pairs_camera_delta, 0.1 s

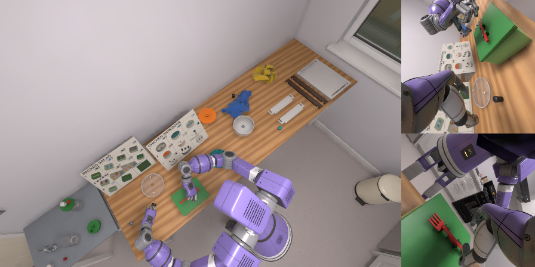R -76 402 1255, -27 67 69, 59 68 -43, 27, tips 16 17 107, 16 76 107, 6 43 74, -10 40 66. L -327 496 1221, -45 10 88, -43 85 -32, 35, tips 15 -13 124, 15 -81 125, 6 -44 74, -10 -40 66. Base. Camera 1471, -9 -39 -92

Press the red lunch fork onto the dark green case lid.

R: position x=+4 y=-23 z=-32 grip=+1 thumb thumb_x=+0 thumb_y=-1 thumb_z=+0 index index_x=+0 index_y=+0 index_z=+0 middle middle_x=+0 middle_y=+0 middle_z=+0 ring ring_x=+0 ring_y=+0 ring_z=-1 | L: position x=+0 y=+0 z=+0 grip=-1 thumb thumb_x=+0 thumb_y=+0 thumb_z=+0 index index_x=+0 index_y=+0 index_z=+0 middle middle_x=+0 middle_y=+0 middle_z=+0 ring ring_x=+0 ring_y=+0 ring_z=+0 | base forward=+0 left=+0 turn_left=+0.0
